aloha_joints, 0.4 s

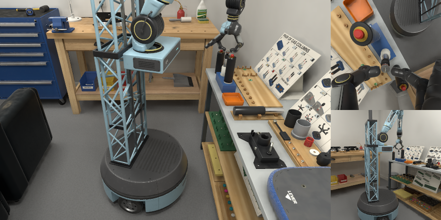R joints 1 26 46 127 -31 38 -96, 448 309 967, 0 0 -100, -96 28 0, 24, tips 0 -25 158, 30 125 157, 0 22 160, -30 123 158. Torso joints 509. Base. Camera 493 -1124 1450, -24 80 -55, 96 29 1
[0.012, 0.459, 0.805, 2.219, -0.542, 0.670, -1.682, 0.16, 0.000, -0.025, 0.158, 0.030, 0.125, 0.157, 0.000, 0.022, 0.160, -0.030, 0.123, 0.158, 0.509, 0.000, 0.000, 0.000]

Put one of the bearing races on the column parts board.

[0.010, 0.462, 0.802, 2.219, -0.545, 0.667, -1.681, 0.10, 0.000, -0.019, 0.158, 0.030, 0.125, 0.157, 0.000, 0.017, 0.160, -0.030, 0.125, 0.157, 0.509, 0.000, 0.000, 0.000]
